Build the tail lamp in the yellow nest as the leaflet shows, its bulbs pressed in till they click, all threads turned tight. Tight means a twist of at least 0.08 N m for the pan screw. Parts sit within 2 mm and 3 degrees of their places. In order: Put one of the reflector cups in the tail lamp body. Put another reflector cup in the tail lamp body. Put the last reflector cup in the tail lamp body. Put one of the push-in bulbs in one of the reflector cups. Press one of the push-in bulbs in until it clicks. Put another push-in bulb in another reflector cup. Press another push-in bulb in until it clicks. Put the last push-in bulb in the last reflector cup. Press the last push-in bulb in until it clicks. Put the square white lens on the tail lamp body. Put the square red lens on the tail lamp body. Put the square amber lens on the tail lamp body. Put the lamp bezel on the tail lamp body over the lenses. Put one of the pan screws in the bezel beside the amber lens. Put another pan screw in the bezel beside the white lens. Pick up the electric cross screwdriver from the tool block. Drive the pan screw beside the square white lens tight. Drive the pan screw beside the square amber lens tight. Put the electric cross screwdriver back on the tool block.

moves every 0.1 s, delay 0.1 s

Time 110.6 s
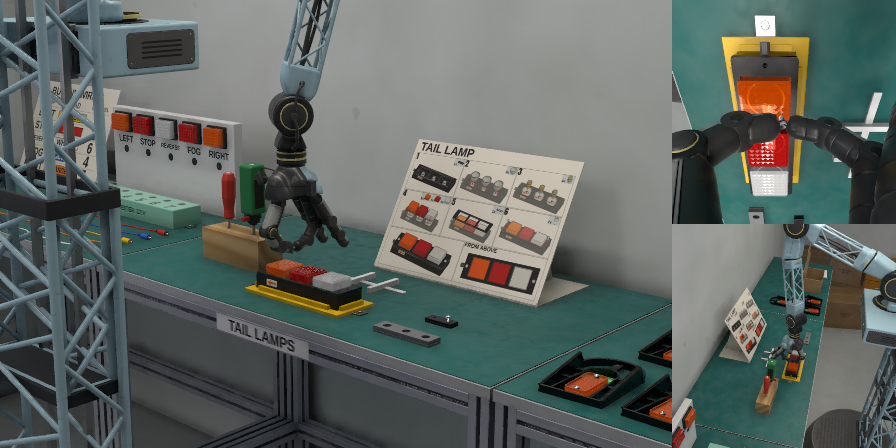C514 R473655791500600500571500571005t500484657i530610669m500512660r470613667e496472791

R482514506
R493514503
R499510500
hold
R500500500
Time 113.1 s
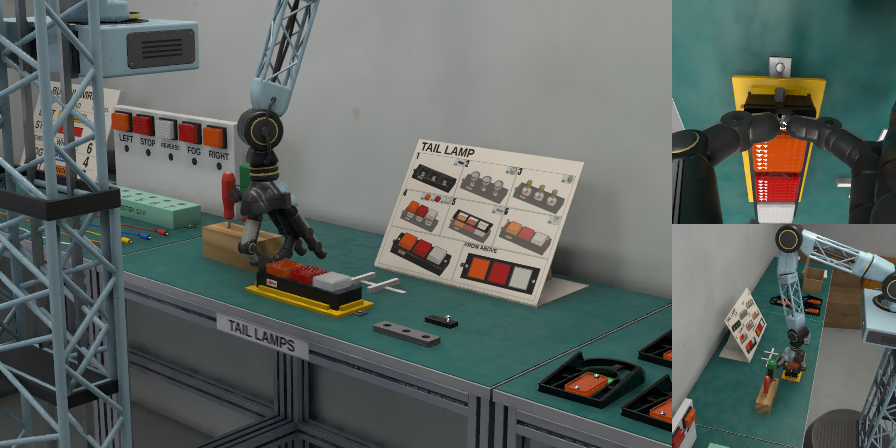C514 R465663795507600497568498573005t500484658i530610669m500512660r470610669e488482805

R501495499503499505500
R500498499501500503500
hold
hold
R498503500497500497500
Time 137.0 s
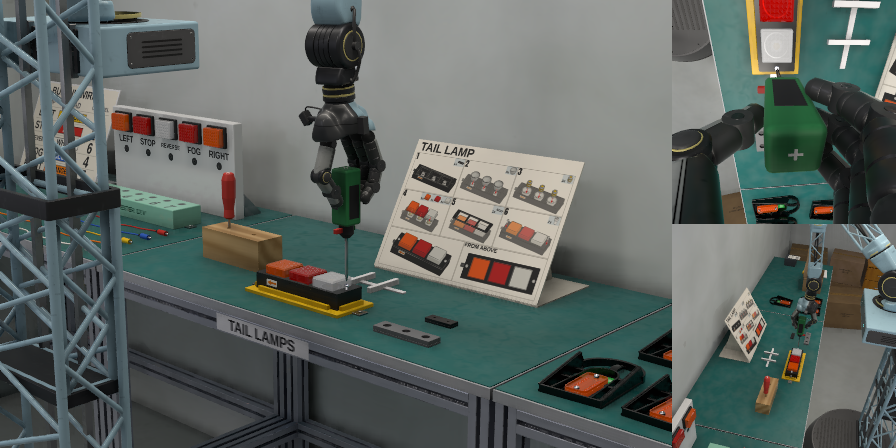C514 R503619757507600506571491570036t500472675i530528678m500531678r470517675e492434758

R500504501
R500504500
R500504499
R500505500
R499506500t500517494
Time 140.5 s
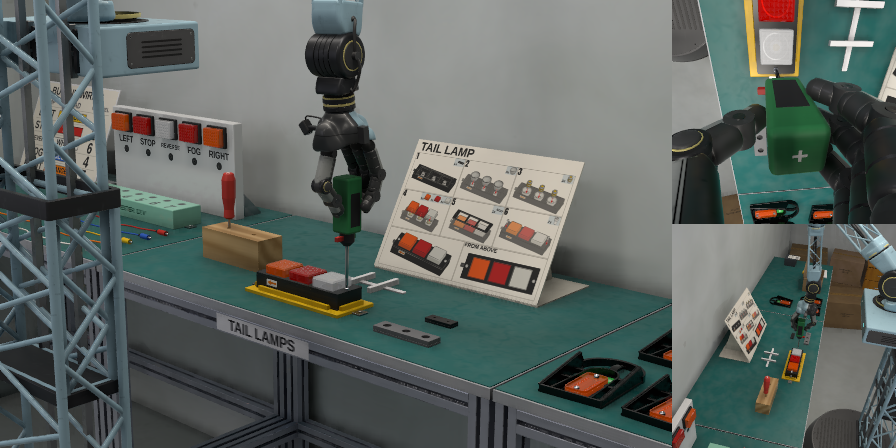C514 R503623757508600506570490571036t500473674i530529678m500532679r470517675e495438761

hold
hold
R499505499
hold
R500505499499503501500
hold
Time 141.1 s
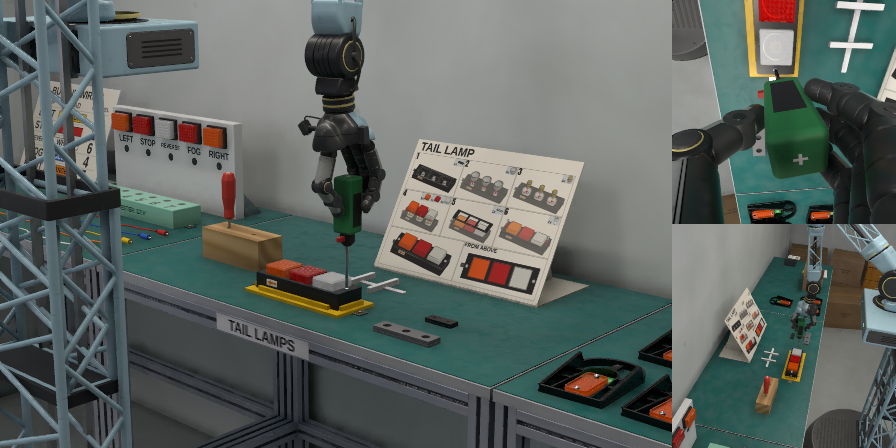C514 R503623757508599507569490572036t500474674i530527677m500533679r470517675e495439761

hold
R500503499500500500500
R500501500500497500500
R500500500500494500500
R500498500499492500500
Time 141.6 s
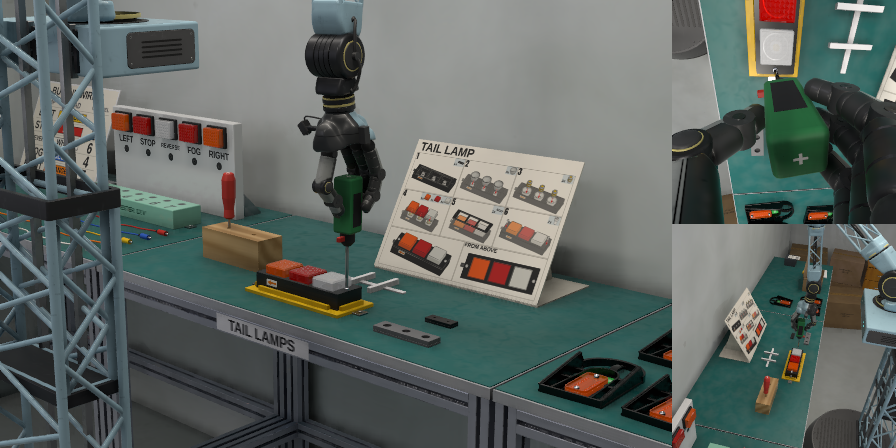C514 R503623757508599507567490574036t500473674i530527678m500533679r470517675e495438761

R500495500499494500500
R500492500
R500489499500500501500
R500488499
hold
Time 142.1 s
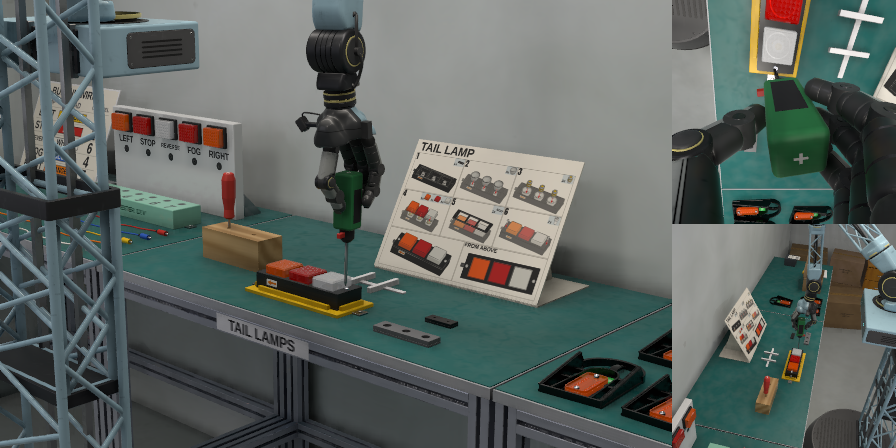C514 R503620757507600507561490579036t500473675i530527678m500533679r470517675e494436759

R499496501
hold
R500499500
R500498499
R499492501
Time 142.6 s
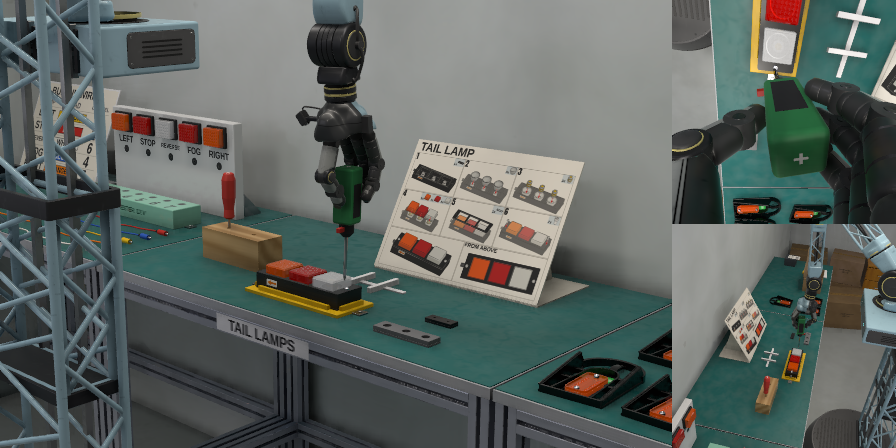C514 R503618757506600507561491579036t500473675i530527678m500533679r470517675e493434757

R497486503
R491482508500501500500
R484483515500502500500
R476488523500502500500
R469494529500503500500i500490497m500483495
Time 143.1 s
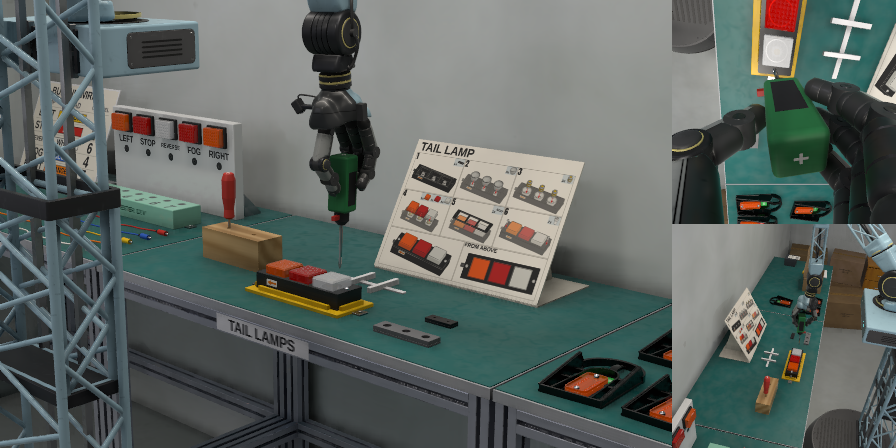C514 R500612760507600507562490578036t500473675i530527678m500533679r470517675e487428757

R463499535500504500500e477499539
R459503539500504500500e479503538
R456506540500504500500e479506540
R456507540500505500500
R460507537500504501500
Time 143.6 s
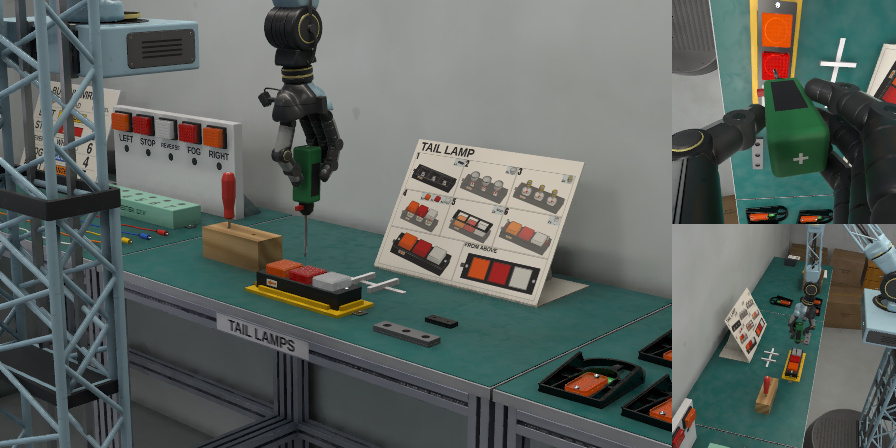C514 R481612778507600506567490574036t500473675i530527678m500533679r470517675e476427777

R466506531500503501500
R475504522
R483502515
R491501509
hold
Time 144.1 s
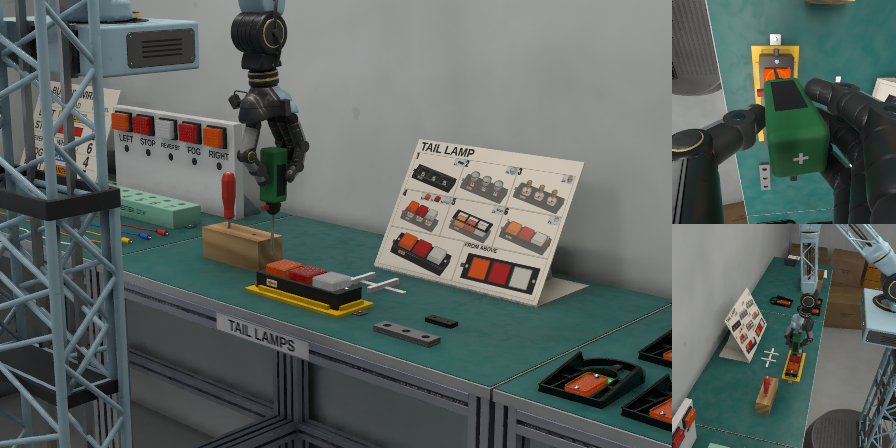C514 R466615791507600505571491570036t500473675i530528678m500533679r470517675e464431793

R500499500
hold
R499499499500501500500
R498503500501505498500
R497507500502509496500
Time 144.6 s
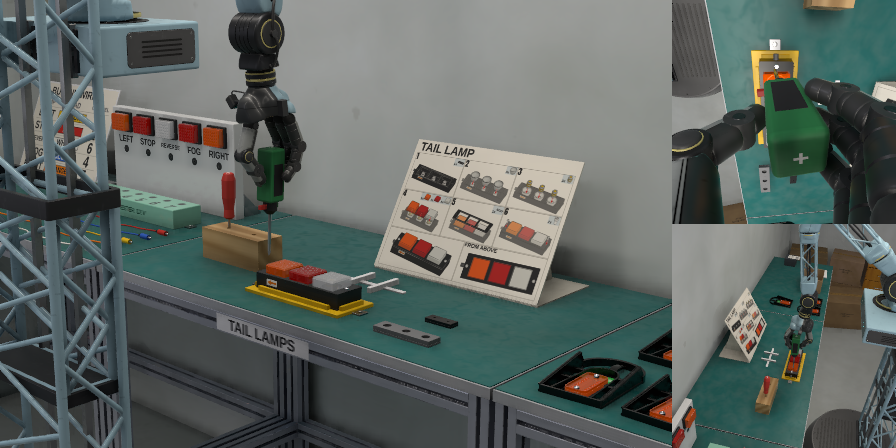C514 R465615793507600506571491570036t500473675i530528678m500533679r470517675e463431794

R497509500501508497500
R498507500
R500505500500501499500
R500504500
R500504500
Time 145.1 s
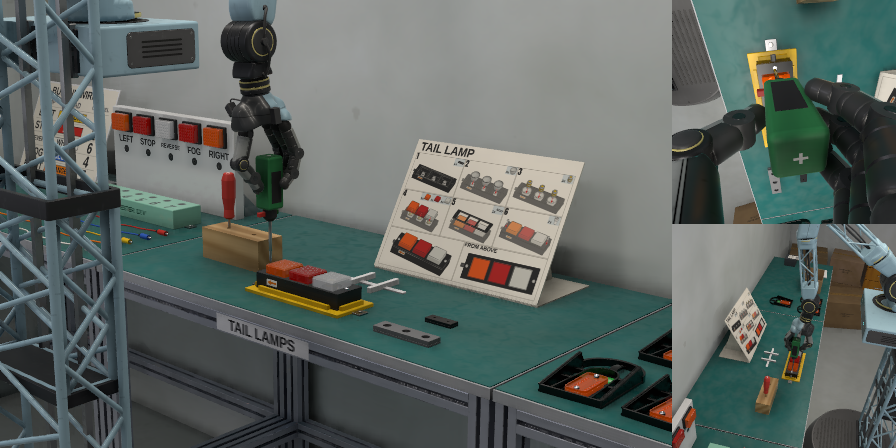C514 R464619792511599506577487563036t500473675i530527678m500533679r470517675e462436799

R500504500
R500504500
R499505500
R499506500
R500507500
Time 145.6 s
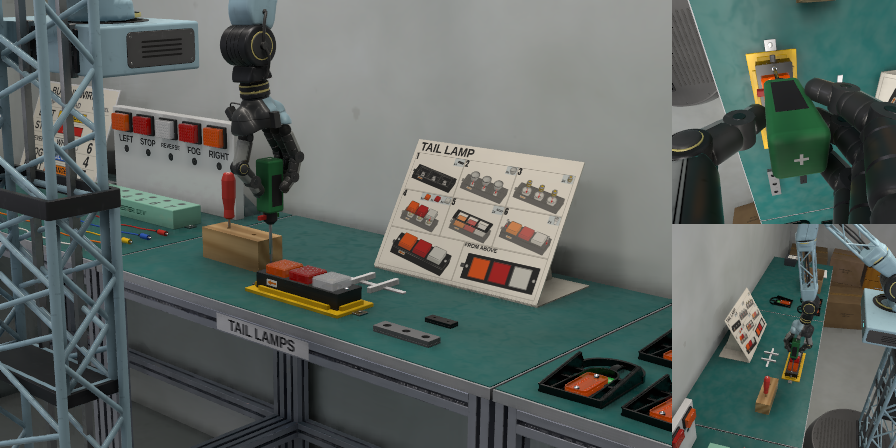C514 R464621793512599506577487563036t500474674i530528678m500533679r470517675e463437801

hold
R500507499i500488497m500483496
hold
hold
R500507500
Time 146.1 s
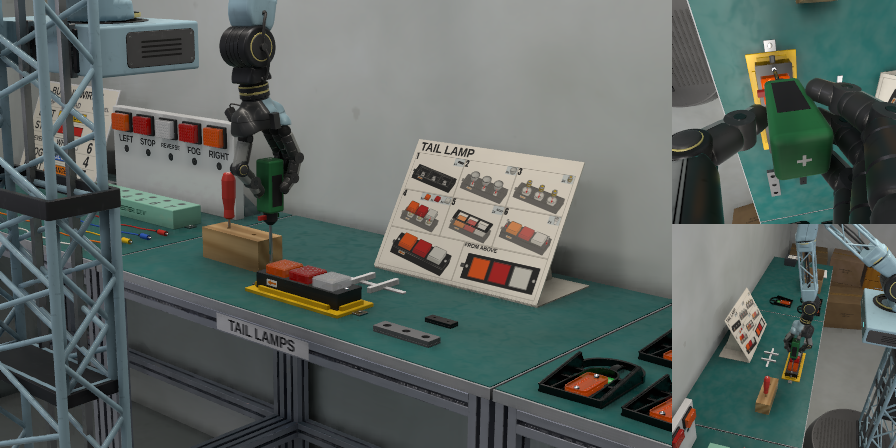C514 R464621793512599507577486563036t500475674i530528677m500534678r470517675e464438801

hold
hold
hold
R500506499
hold
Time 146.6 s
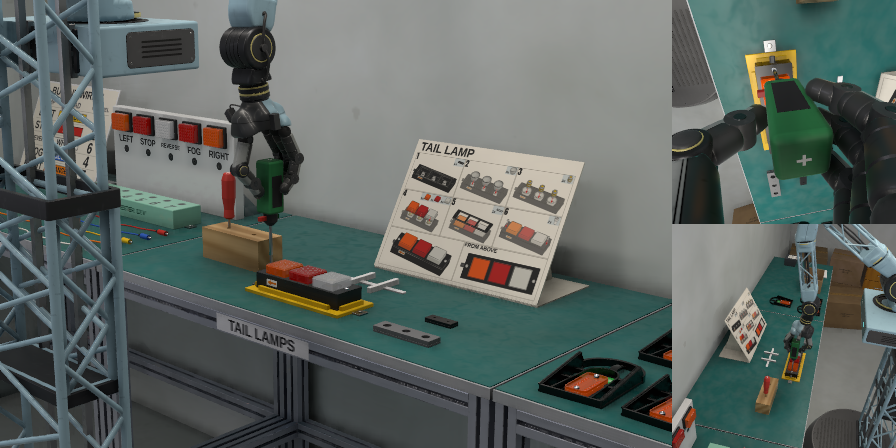C514 R464622793512599507577486563036t500475674i530528677m500534678r470517675e464438801

hold
R500506500
hold
hold
hold
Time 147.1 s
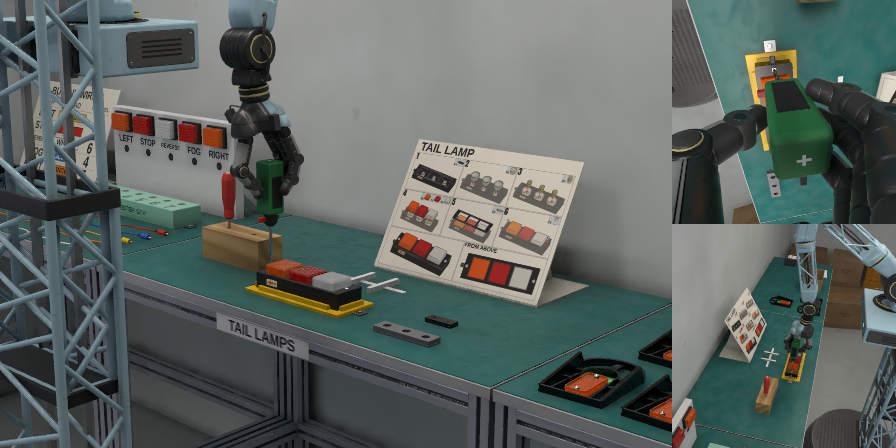C514 R464622793512599507577486563036t500475674i530528677m500534678r470517675e464439801

hold
R500505500
hold
R500505499
R500505499
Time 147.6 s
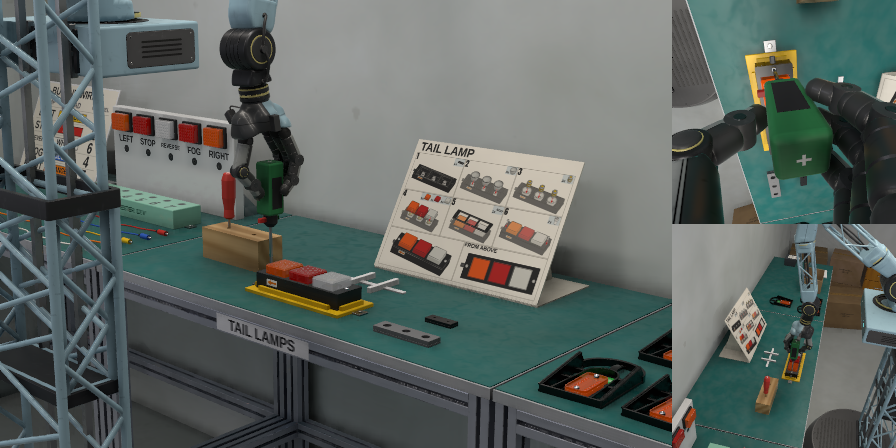C514 R464622793512599507577487563036t500474674i530528677m500534678r470517675e464439802

hold
R500505500
hold
hold
hold
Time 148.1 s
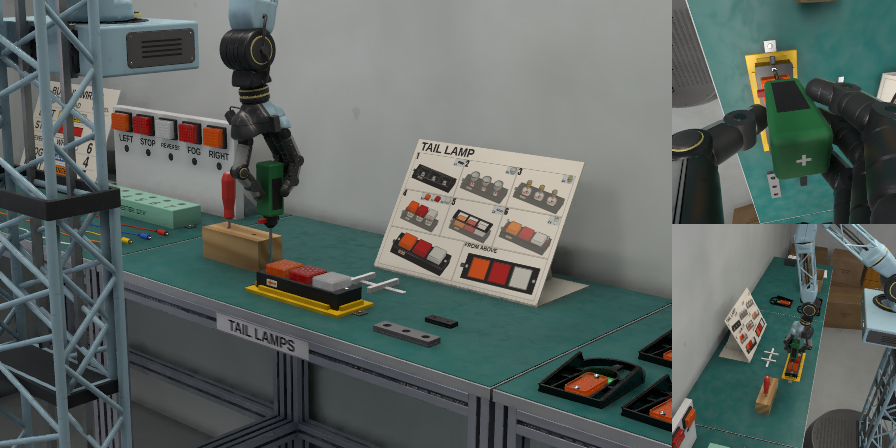C514 R464623793512599507577487563036t500474674i530528677m500534678r470517675e465440802

hold
R500505500
hold
hold
hold
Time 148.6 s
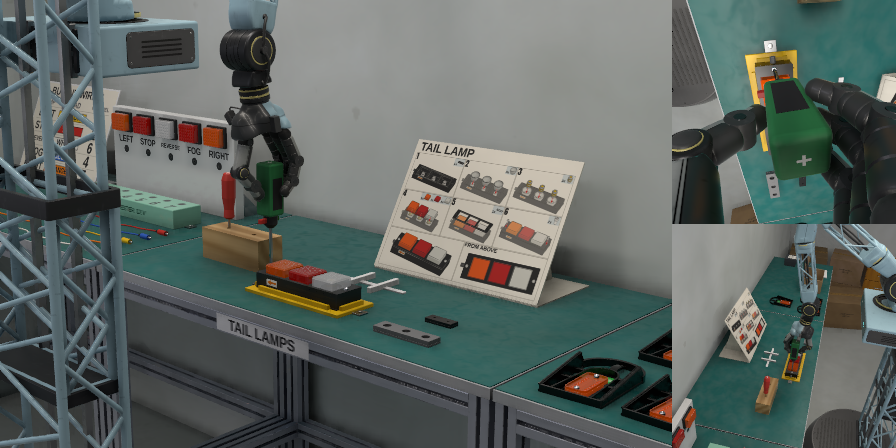C514 R464623793512599507576487564036t500475674i530528677m500534678r470517675e464440802

hold
hold
R500506499
hold
hold
R500503499500500500500
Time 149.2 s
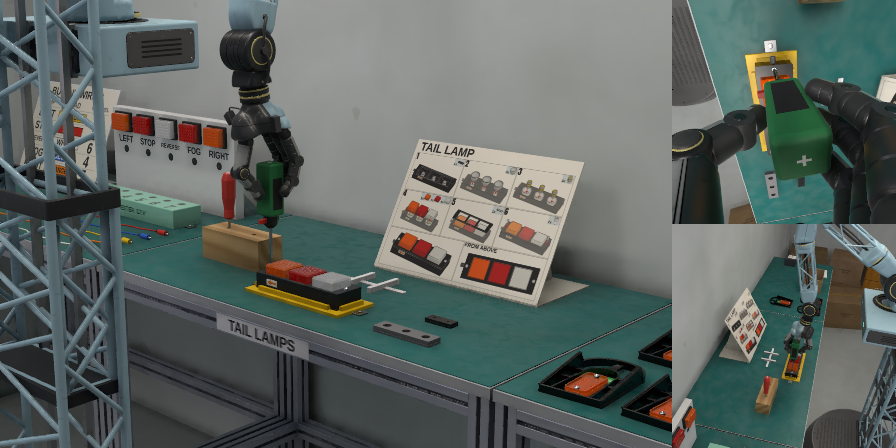C514 R464623793512599507575486564036t500475674i530528677m500534678r470517675e465440802

R500501499500497500500
R500500499500493500500
R500499499500492500500
R500496500500494500500
R501492500
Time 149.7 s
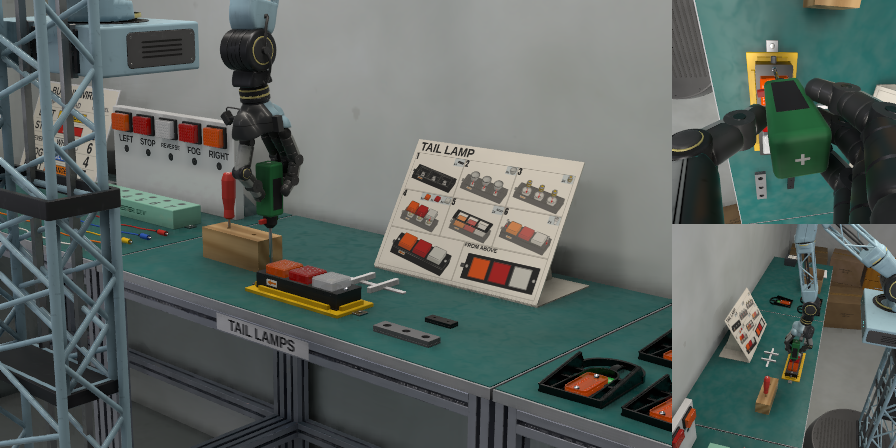C514 R464623792511599508568486572037t500474674i530528678m500534678r470517675e465440801

R500489500
R500488499
R500492500
hold
R500499500
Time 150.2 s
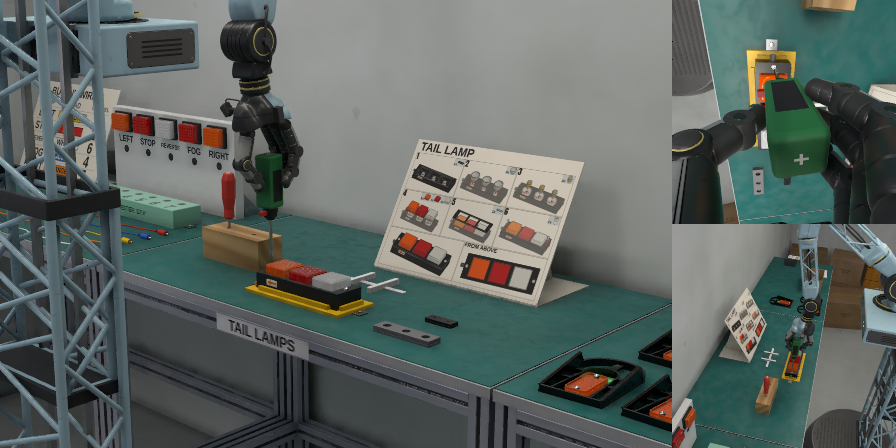C514 R464618793511599508568486572037t500474674i530528678m500534678r470517675e463435799

hold
R500498500
R500493501
R499486503
R497482508500501500500
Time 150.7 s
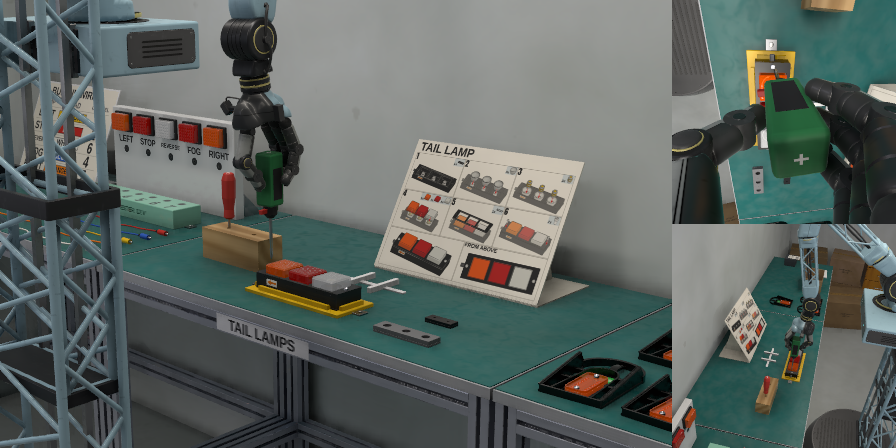C514 R464617793511599508568486572037t500474674i530528678m500534678r470517675e462434798

R495482515500502500500
R493486524500502500500
R492489531500503500500
R489492539500504500500
R487495545500504500500t500518494m500484497
